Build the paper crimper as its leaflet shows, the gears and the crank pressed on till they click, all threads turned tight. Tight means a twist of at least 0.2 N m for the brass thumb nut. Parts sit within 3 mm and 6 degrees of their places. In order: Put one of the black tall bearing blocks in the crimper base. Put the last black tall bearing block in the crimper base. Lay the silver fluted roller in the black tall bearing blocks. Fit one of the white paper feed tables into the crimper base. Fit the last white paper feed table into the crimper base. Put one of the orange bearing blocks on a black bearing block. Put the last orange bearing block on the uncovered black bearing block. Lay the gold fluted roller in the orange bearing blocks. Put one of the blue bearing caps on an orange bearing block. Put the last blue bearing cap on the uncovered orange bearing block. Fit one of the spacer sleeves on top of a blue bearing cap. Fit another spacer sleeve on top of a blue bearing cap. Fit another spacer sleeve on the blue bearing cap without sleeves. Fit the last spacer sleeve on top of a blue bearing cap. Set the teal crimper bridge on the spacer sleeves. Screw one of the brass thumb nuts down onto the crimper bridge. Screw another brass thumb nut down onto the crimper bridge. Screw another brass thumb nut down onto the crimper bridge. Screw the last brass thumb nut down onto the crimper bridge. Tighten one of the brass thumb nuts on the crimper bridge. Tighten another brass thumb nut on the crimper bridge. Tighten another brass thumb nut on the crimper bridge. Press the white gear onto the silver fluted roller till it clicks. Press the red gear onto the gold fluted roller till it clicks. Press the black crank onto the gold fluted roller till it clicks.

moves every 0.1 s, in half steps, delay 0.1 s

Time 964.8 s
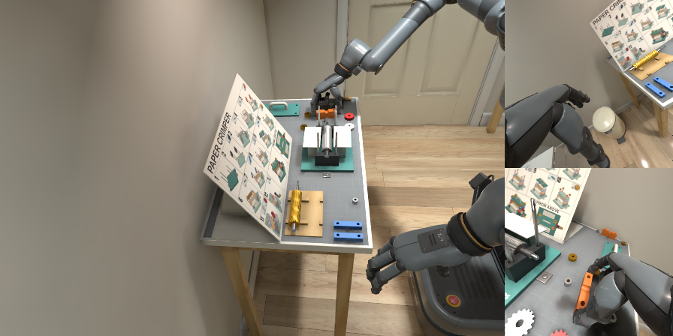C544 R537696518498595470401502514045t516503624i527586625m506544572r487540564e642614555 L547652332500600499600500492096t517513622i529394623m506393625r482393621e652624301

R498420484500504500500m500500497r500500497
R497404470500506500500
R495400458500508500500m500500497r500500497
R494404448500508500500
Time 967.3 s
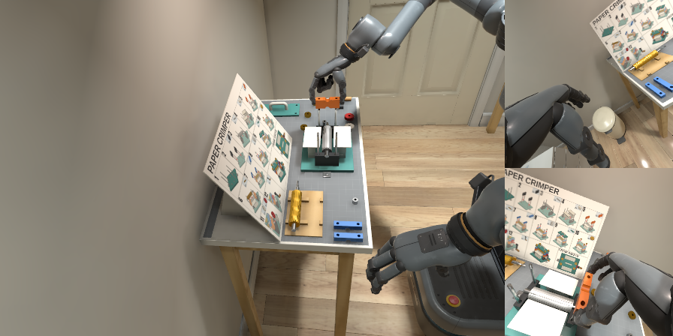C544 R533662487494595470404502528045t516504624i527586625m506545563r487542557e633608551 L547652332500600499600500492096t517513622i529394623m506393625r482393621e652624301

R500558500
R500558502
R500556500
R500552500e490516497
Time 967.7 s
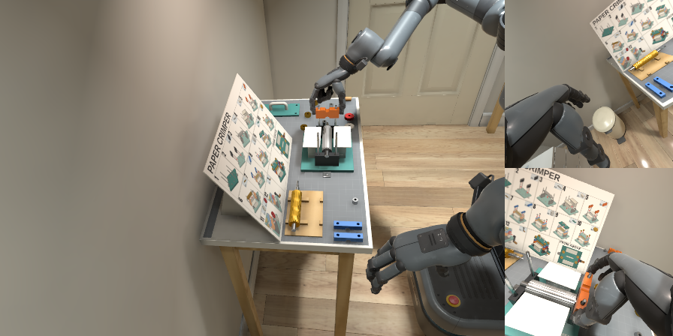C544 R533675488494595470404503528045t517503624i527586625m506545563r486543557e631614551 L547652332500600499600500492096t517513622i529394623m506393625r482393621e652624301

R500538500
R500524500
hold
hold
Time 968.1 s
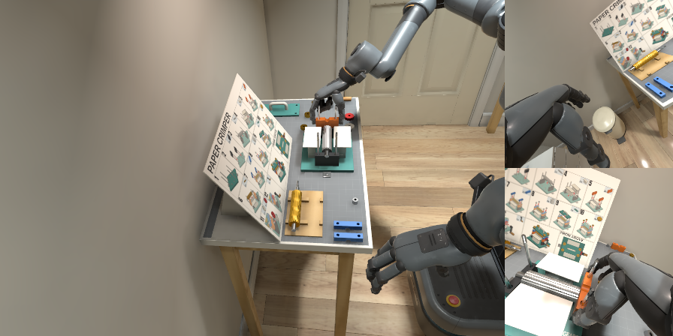C544 R533682487494595470404503528045t517503624i527586625m506545563r486543557e630615551 L547652332500600499600500492096t517513622i529394623m506393625r482393621e652624301

hold
Rt502511501i499490500
Rt501504500i500497500
R500500500500500498500t500499500i500501500
Rt500499500i500501500
Rt500498500i500502500
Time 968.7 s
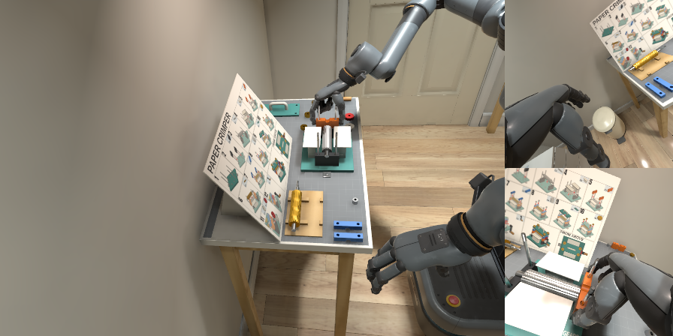C544 R534682488494595470404503528047t517502623i527587625m506545563r486543557e630615551 L547652332500600499600500492096t517513622i529394623m506393625r482393621e652624301

Rt500498500i500502500
Rt500496500i500504500
Rt500497500i500504500m500500502r500499501
Rt500499500i500504500m500500506r500499505
Rt500502500r500497507
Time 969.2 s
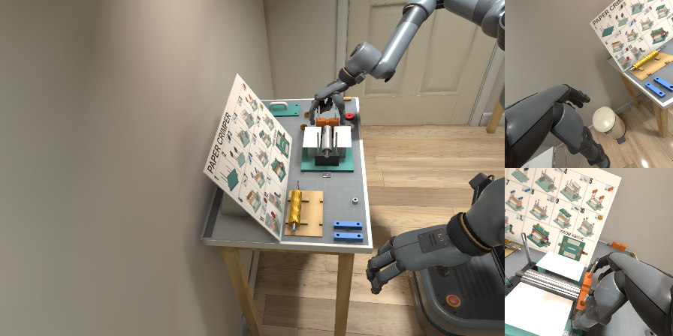C544 R533682487495595470404503528054t517498623i528592625m506545564r486543557e630615551 L547652332500600499600500492096t517513622i529394623m506393625r482393621e652624301

R500496500m500500506r500498507
R500480502t500501500m500500505r500499505
R501462506m500499505r500500503
R502462520m500499504
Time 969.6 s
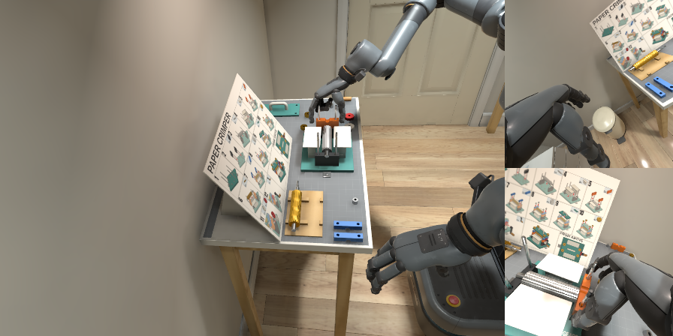C544 R533679488495595470404503528052t517500623i528593625m506545571r487540565e630615551 L547652332500600499600500492096t517513622i529394623m506393625r482393621e652624301

R504476536r500500501
R505488544
R505496542
R503500526
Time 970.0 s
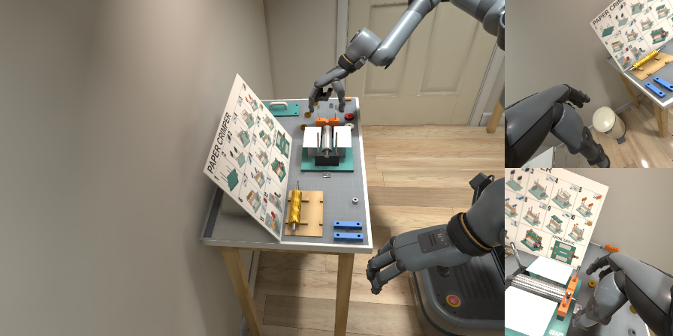C544 R534675496495595470404503528052t517500623i528593625m506544574r487540566e636611552 L547652332500600499600500492096t517513622i529394623m506393625r482393621e652624301

hold
hold
R500500500
B501500500
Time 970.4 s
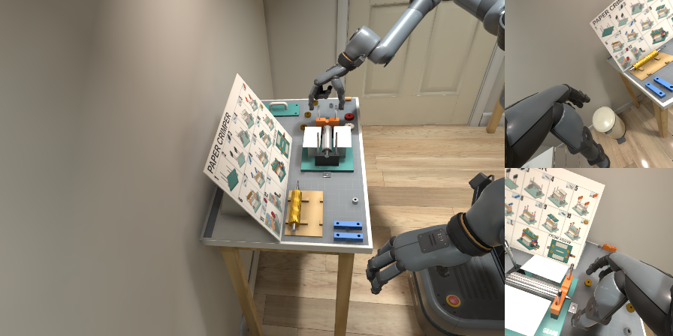C544 R534675497495595470404503528052t517500623i528593625m506544574r487540566e637610553 L547652332500600499600500492096t517513622i529394623m506393625r482393621e652624301

B508500500
B520500500
B535500500
B547500500
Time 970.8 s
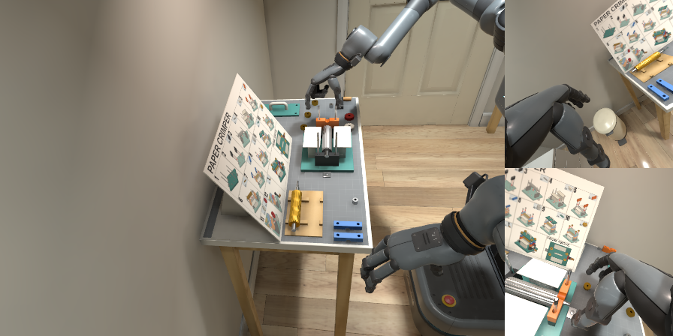C544 R530674498494595470404503528052t517500623i528593625m506544574r487540566e633610553 L543651333499600499600500492096t517513622i529394623m506393625r482393621e648624302

B556500500
B560500500
B560500500
B555500499
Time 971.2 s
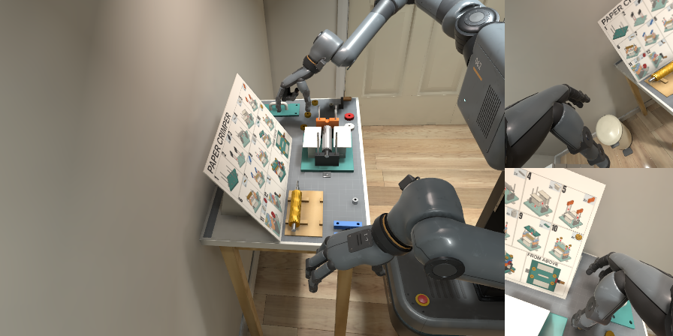C544 R505675500495595470404503528052t517500623i528593625m506544574r487540566e610610555 L517652335500600499600500492096t517513622i529394623m506393625r482393621e626624304

B547500499
B537500500
B524500500
hold
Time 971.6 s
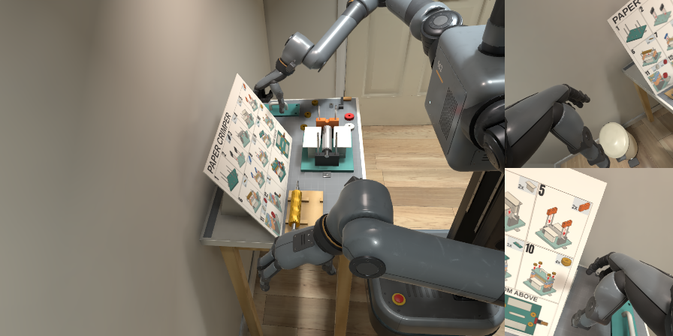C544 R485675502495595470404504528052t517500623i528593625m506544574r487540566e590610557 L498652337501600499600499492096t517513622i529394623m506393625r482393621e605624306

hold
hold
hold
hold
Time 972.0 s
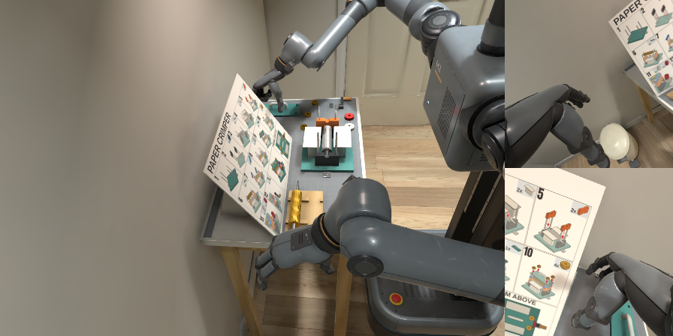C544 R486674502494595470404503528052t517500623i528593625m506544574r487540566e588610557 L498651337500600499600500492096t517513622i529394623m506393625r482393621e602624306

hold
hold
hold
hold
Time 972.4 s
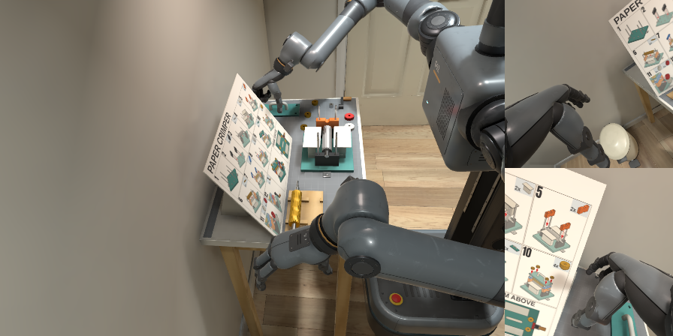C544 R485675502495595470404503528052t517500623i528593625m506544574r487540566e588610557 L498652337500600499600500492096t517513622i529394623m506393625r482393621e602624306

hold
R491504509506486499500
R482508516514470498500
R474510523520458500500
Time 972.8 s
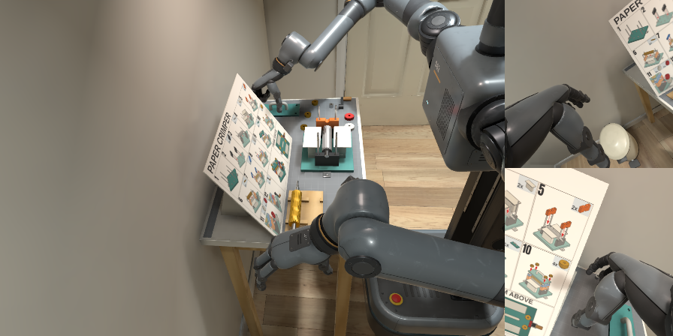C544 R483676504498597475402503518052t517500623i528593625m506544574r487540566e586610557 L497652337500600499600500492096t517513622i529394623m506393625r482393621e602624306

R471512527522452502500
R469512530523448504500
R469514530523446505500
R471514529523446509500
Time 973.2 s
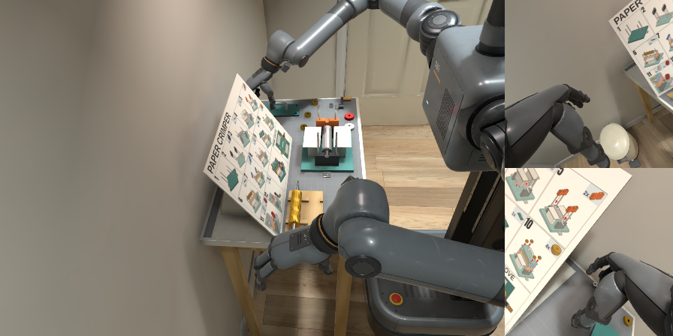C544 R477679511503600491402501480052t517500623i528593625m506544574r487540566e581611555 L497652337500600499600500492096t517513622i529394623m506393625r482393621e602624306

R471512529523448511500
R473514531522448514500
R473514531520446516500
R473514531518446518500
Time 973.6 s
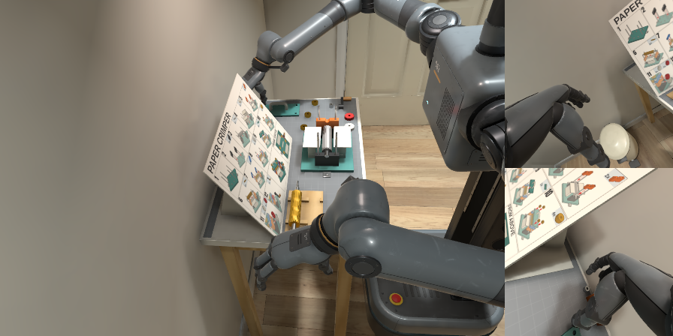C544 R471682518493600506417498444052t517500623i528593625m506544574r487540566e576614553 L497652337500600499600500492096t517513622i529394623m506393625r482393621e602624306

R474514533516448518500
R474514533514448521500e481522492
R474514533512446521500
R474514533512448521500
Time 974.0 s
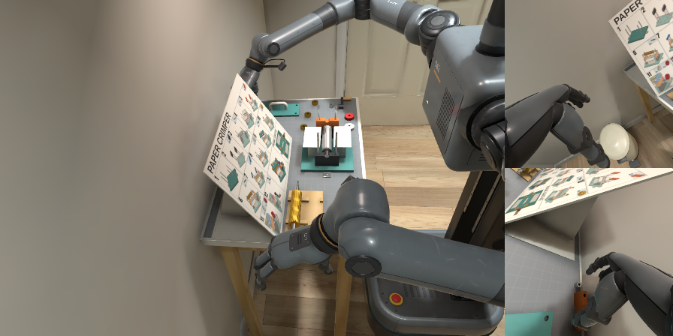C544 R464685525476596510446495416052t517500623i528593625m506544574r487540566e572619551 L497652337500600499600500492096t517513622i529394623m506393625r482393621e602624306

R476516533509450523500
R481512526506458519500
R486508520504470514500
R493502509503484508500
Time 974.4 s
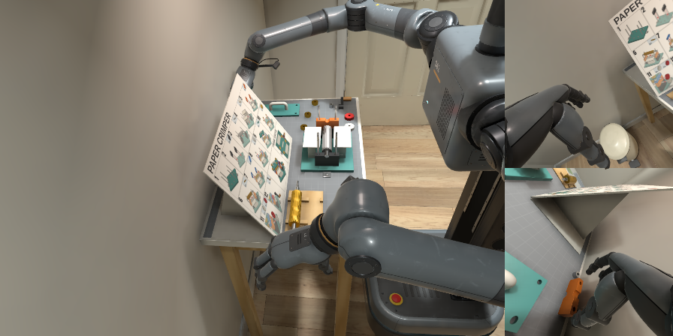C544 R460687530461592506472494404052t517500623i528593625m506544574r487540566e569625549 L497652337500600499600500492096t517513622i529394623m506393625r482393621e602624306

R498502504
hold
hold
R500514500
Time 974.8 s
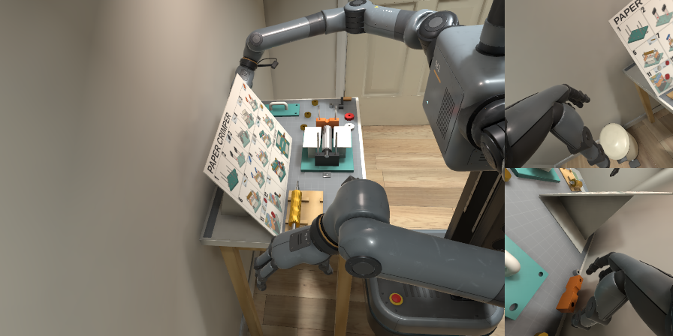C544 R459687531459591505476494403052t517500623i528593625m506544574r487540566e567627548 L497652337500600499600500492096t517513622i529394623m506393625r482393621e602624306

R500530502500502500500
R500534502r500500501
R500528500
R500516500
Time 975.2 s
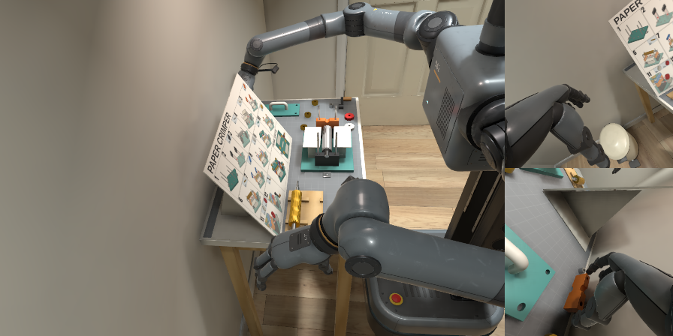C544 R459693531459591505476494403052t517500623i528593625m506544574r487540567e567629548 L497652337500600499600500492096t517513622i529394623m506393625r482393621e602624306

hold
hold
Rr500500499
hold
Rt500503500i500496500
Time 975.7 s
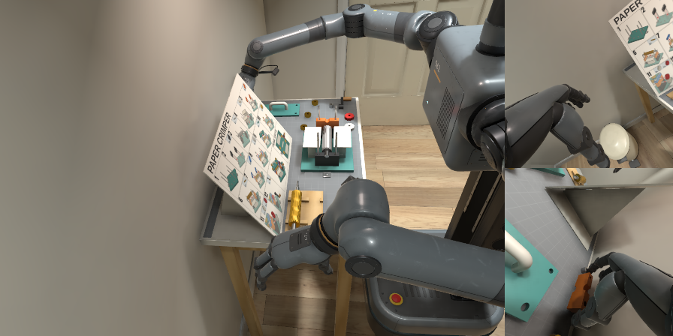C544 R459694531459591505475494403052t517500623i528593625m506544574r487540567e567630547 L497652337500600499600500492096t517513622i529394623m506393625r482393621e602624306

Rt500505500i499494500
Rt500505500i499494500
Rt500505500i499494500
Rt500501500i500498500
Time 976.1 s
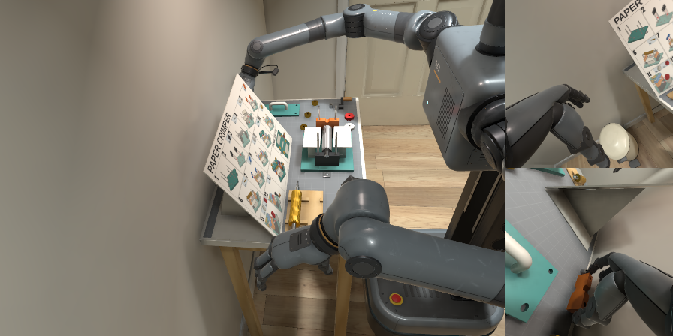C544 R459694531459591505476494403046t517503623i527589625m506544574r487540566e567630547 L497652337500600499600500492096t517513622i529394623m506393625r482393621e602624306

Rt500506501i499493501m500500499r500500499
Rt500511500i499488500m500500497r500500497
Rt501515500i499485500
R500498500m500500497r500500497
R502480500500498500500m500500497r500500497e498482502
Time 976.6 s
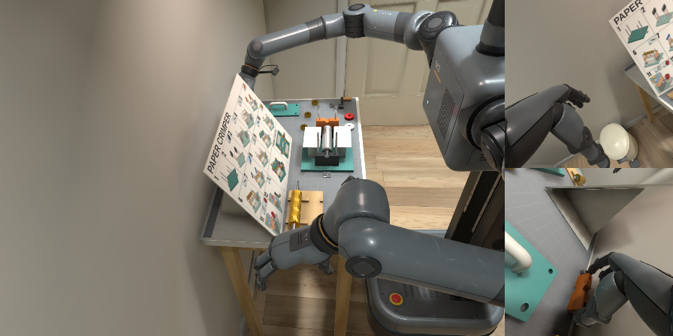C544 R459694531459591505475494403044t516505624i527587625m506544572r487540564e567630547 L497652337500600499600500492096t517513622i529394623m506393625r482393621e602624306

R504456498500494500500m500500497e505476506
R517434490500484500500m500500497r500500497e513470511
R536426480500474500500
R553432470500468500500m500500497r500500497
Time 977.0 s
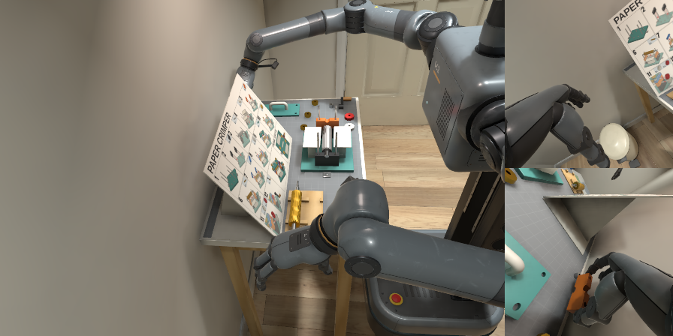C544 R461686530459591503481494402044t516505624i527587625m506544569r487540561e568626549 L497652337500600499600500492096t517513622i529394623m506393625r482393621e602624306

R568450460500466498500
R577470453500466498500
R581488451500464498500m500501498r500501498
R581510451498464498500e536492516
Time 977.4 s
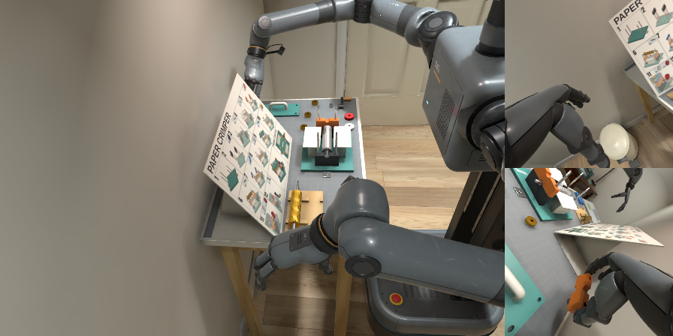C544 R474675522459591493505495400044t516505624i527587625m506544566r487540558e576621553 L497652337500600499600500492096t517513622i529394623m506393625r482393621e602624306

R577530451498466498500e530498513
R564552461498466498500t503514500m500501499r500502499e511510507
R547568471500468498500e496522500
R526564483500476498500e490524497
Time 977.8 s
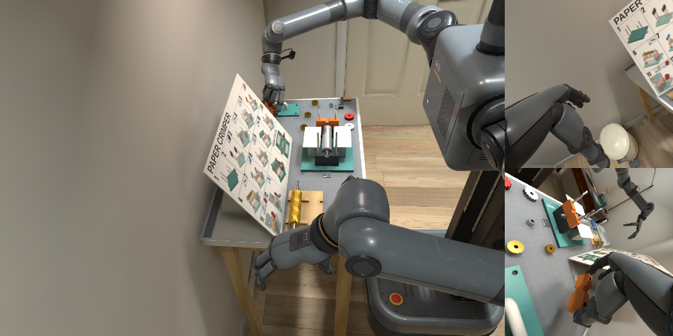C544 R490680511463591483530494405045t516505624i527587625m506545564r487542557e582621556 L498652337500600499600500492096t517513622i529394623m506393625r482393621e602624306

R509550493500488500500
R502526498500494500500
hold
hold
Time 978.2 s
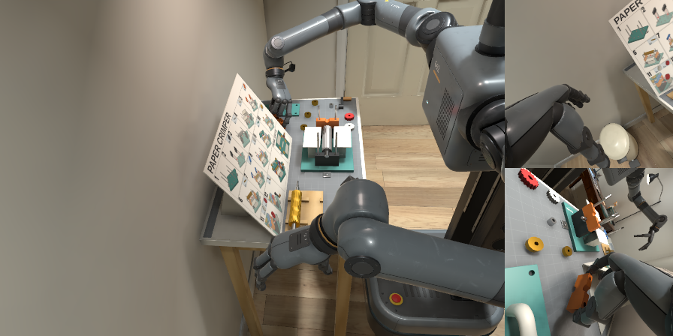C544 R494691509466591478542494409045t517505624i527587625m506545564r486543556e580625555 L497652337500600499600500492096t517513622i529394623m506393625r482393621e602624306

hold
R500506500
R500510500
R500514500
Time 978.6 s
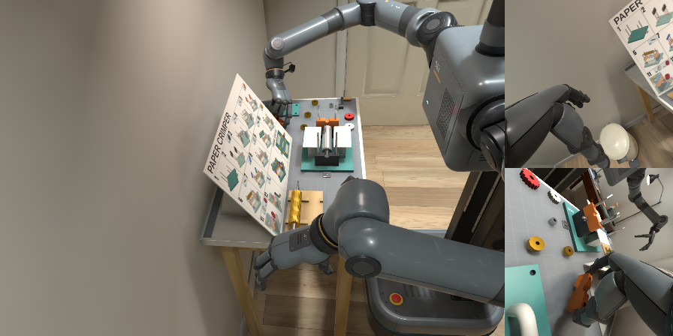C544 R494692509466591478541494409045t517505624i527587625m506545564r486543556e580625555 L497652337500600499600500492096t517513622i529394623m506393625r482393621e602624306

R500512500
hold
hold
R500500500
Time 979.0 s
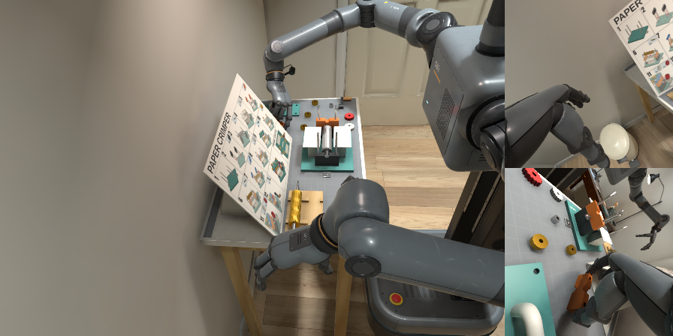C544 R494694509466591478541494409045t517505624i527587625m506545564r486543556e579626555 L497652337500600499600500492096t517513622i529394623m506393625r482393621e602624306

hold
R500500500500500498500t501510500i499490500
Rt500503500i500496500
Rt500499500i500501500
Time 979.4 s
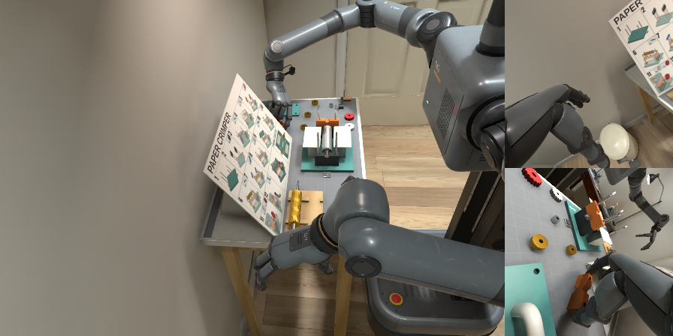C544 R494694509467592478541494409046t517504624i527587625m506545564r486543556e579626555 L497652337500600499600500492096t517513622i529394623m506393625r482393621e602624306

Rt500499500i500501500
Rt500498500i500502500
Rt500498500i500502500
Rt500497500i500503500
Ri500503500m500500501r500499501
Rm500499505r500499505
Rm500498507r500497506
R500496500m500499508r500498507
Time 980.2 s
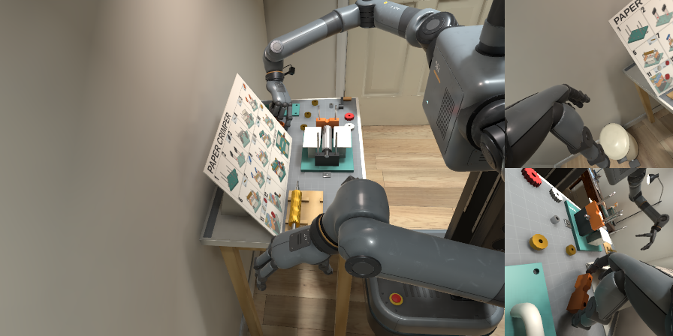C544 R494694509467592478541494409052t516500624i528592625m506545567r487542559e579626555 L497652337500600499600500492096t517513622i529394623m506393625r482393621e602624306

R500476500r500499505
R500456500m500500504r500500504
R500454500507500489500r500500503
R496464500515500476500
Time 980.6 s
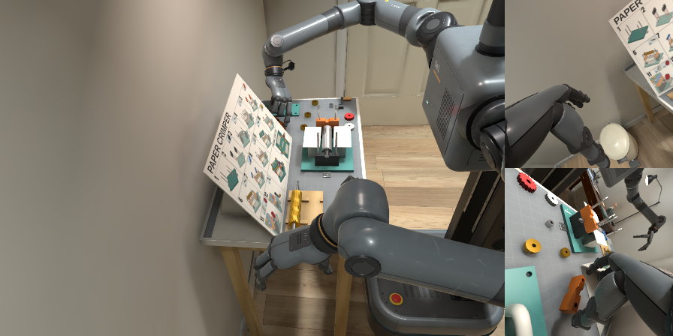C544 R494687509469593480541494409052t516500624i528593625m506544574r487540566e579624555 L498652337500600499600500492096t517513622i529394623m506393625r482393621e602624306

R490470501519500470500m500500501
R484474504519500468500
R479486506519500468500
R477500507519500470500e432498451
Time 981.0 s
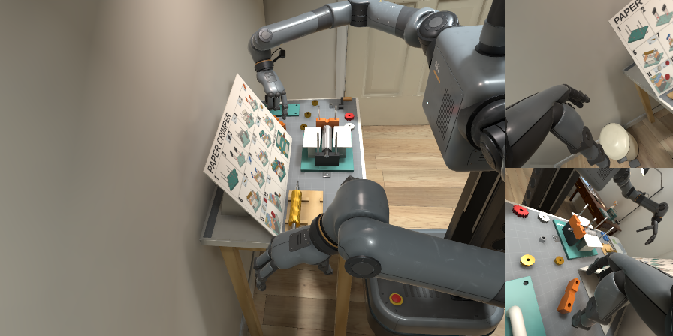C544 R492682510489599491540496409052t516500624i528593625m506544575r487540567e571623551 L497652337500600499600500492096t517513622i529394623m506393625r482393621e602624306

R484516502521500469500
R493522495521500469500
R503524488519500470500
R509522487517500472500
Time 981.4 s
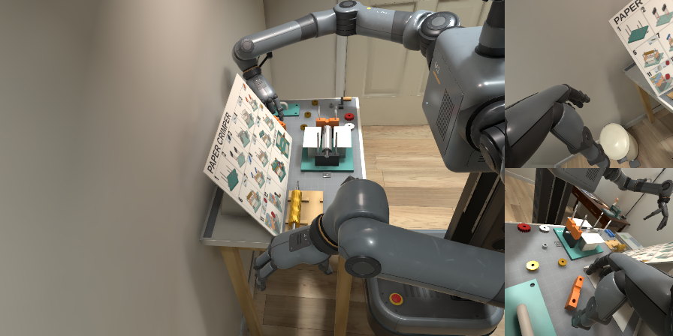C544 R490685510512599505540500408052t516500624i528593625m506544575r487540567e558624540 L497652337500600499600500492096t517513622i529394623m506393625r482393621e602625306

R509518489514500478500
R507512493510500485500
hold
hold
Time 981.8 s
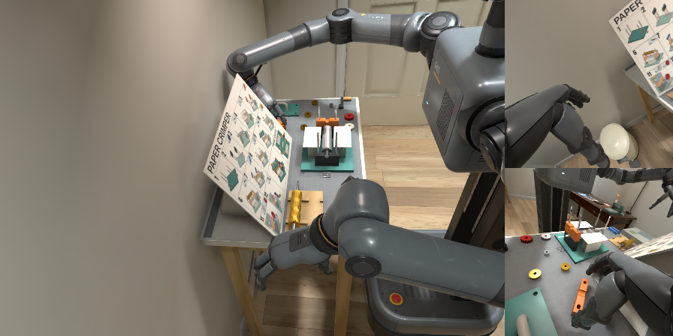C544 R492689508527595514540502408052t516500624i528593625m506544575r487540567e551626532 L497652337500600499600500492096t517513622i529394623m506393625r482393621e602625306

R500500500500500500500
hold
hold
R500516500e495502494 Le502490500
R500530500e497506492
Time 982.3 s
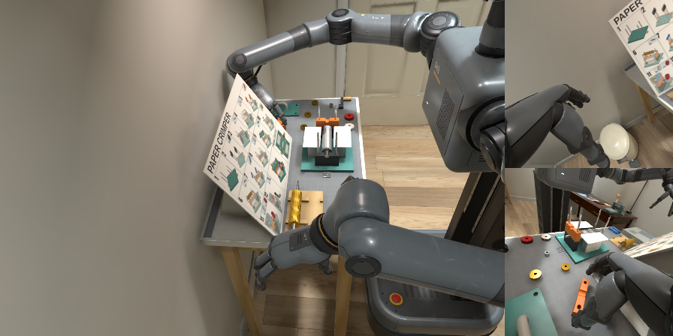C544 R492689508527595514540502408052t516500624i528593625m506544575r487540567e551627531 L497652337500600499600500492096t517513622i529394623m506393625r482393621e602624306

R502534500
R502530500
R500516498
hold
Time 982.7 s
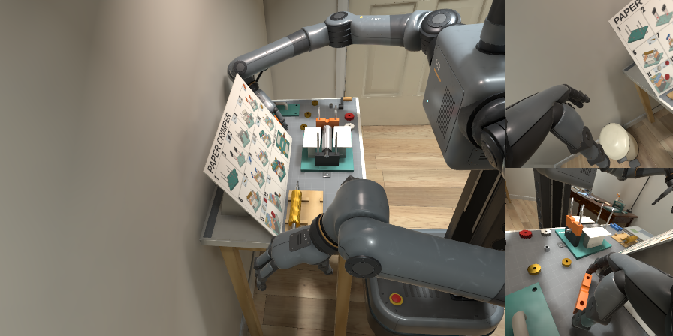C544 R493695508527595514540502408052t516500624i528593625m506544575r487540567e550629530 L497652337500600499600500492096t517513622i529394623m506393625r482393621e603623306

hold
hold
R500500502t500505500i499495500
hold
Rt500505500
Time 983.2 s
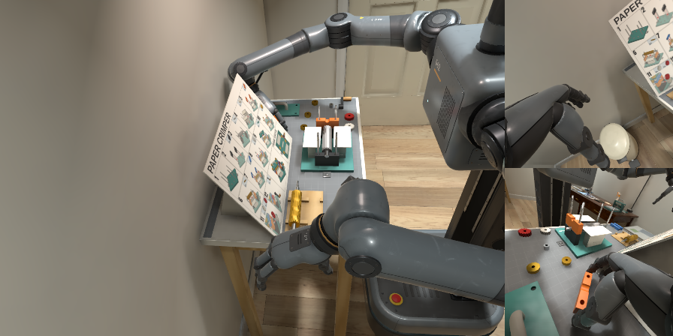C544 R492696508527595514540502408049t516502624i528590625m506544575r487540567e550629530 L497652337500600499600500492096t517513622i529394623m506393625r482393621e603623306

Rt500501500i500499500
Rt501504500i500495500m500500499
Rt501510500i499490500m500500497r500500497
Rt501514500i499486500
Rm500500497r500500497
R504484504t501515500i499486499m500500497r500500497
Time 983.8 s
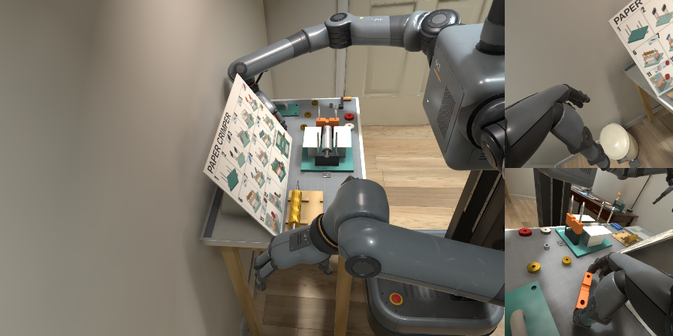C544 R493696508527595514540502408044t516505623i527587625m506544572r487540564e550629530 L497652337500600499600500492096t517513622i529394623m506393625r482393621e603623306

R509456509m500500497r500500497
R519436522m500500497
R532428535t503515500m500500497r500500497
R536432538e537460544
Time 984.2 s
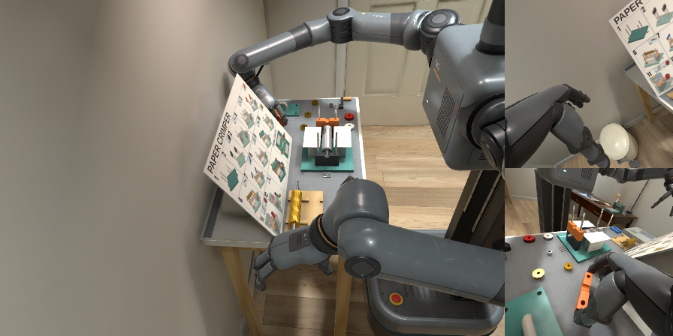C544 R494688510527595515540503408044t515505623i527587625m506544569r487540561e553625535 L497652337500600499600500492096t517513622i529394623m506393625r482393621e603623306

R530446533i499486500m500500497r500501497
R518468520
R509488507m500500497r500501498
hold
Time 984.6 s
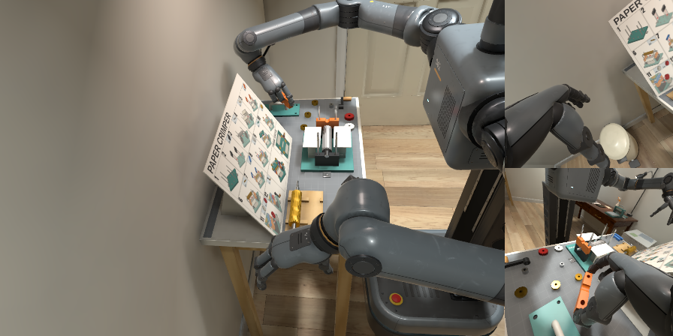C544 R501677517527595514540503408044t516505623i527587625m506544566r487541558e560619542 L498652337500600499600500492096t517513622i529394623m506393625r482393621e603623306

hold
Rt502514500m500501499r500501499
B497500500
B487500500
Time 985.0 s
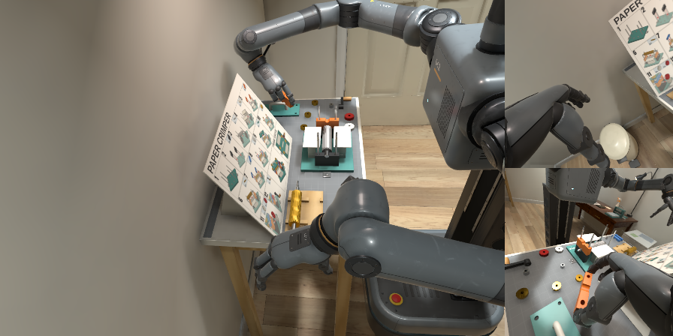C544 R501676517527595514540502408044t516505623i527587625m506545563r486542556e561619542 L498652337500600499600500492096t517513622i529394623m506393625r482393621e603623306

B472500500
B459500500
B449500500
B442500500
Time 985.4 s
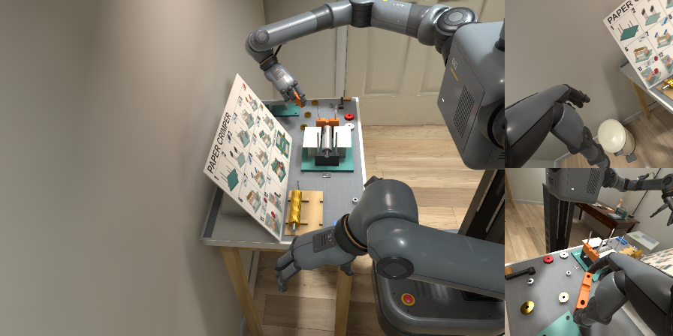C544 R514677516528595514540502408044t516505623i527587625m506545563r486542556e571619541 L510652336500600499600499492096t517513622i529394623m506393625r482393621e613623305

B440500500
B442500499
R498500500 B447500499
B456500499
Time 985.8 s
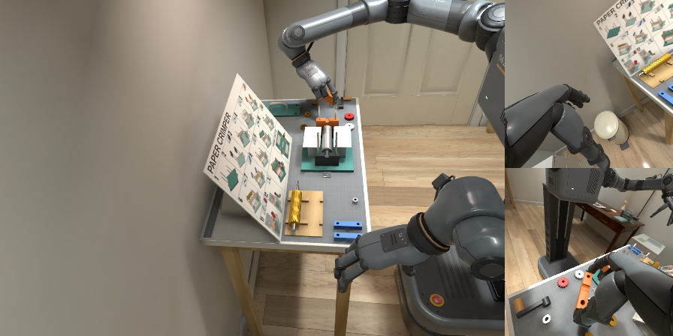C544 R540676514527595514540502408044t516505623i527587625m506545563r486542556e596619539 L536652334500600499600500492096t517513622i529394623m506393625r482393621e638623303

B468500500
B482500500
hold
hold
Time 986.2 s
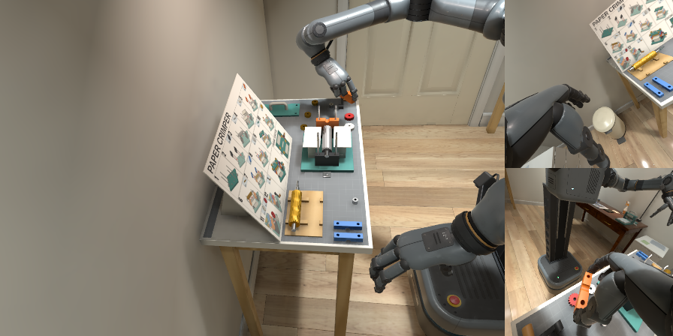C544 R552676513527595514540503408044t516505623i527587625m506545563r486542556e611619538 L549651332500600499600500492096t517513622i529394623m506393625r482393621e653623301

hold
hold
hold
hold
